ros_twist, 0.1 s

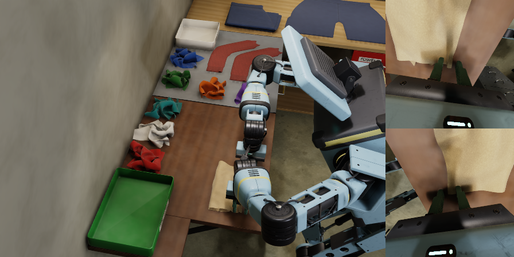R 404 18 13, -1 1 -100, 100 0 -1, 30. L 411 226 14, -1 0 -100, -100 0 1, 30. Base. Camera 399 1349 1387, 13 -74 -67, -98 -20 3

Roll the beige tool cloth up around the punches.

right_twist: {linear: {x: -0.019, y: 0.007, z: -0.001}, angular: {x: 0.00, y: 0.00, z: 0.00}}
right_gripper: {position: 0.030}
left_twist: {linear: {x: -0.022, y: -0.003, z: -0.003}, angular: {x: 0.00, y: 0.00, z: 0.00}}
left_gripper: {position: 0.030}
cmd_vel: {linear: {x: 0.000, y: 0.000}, angular: {z: 0.00}}
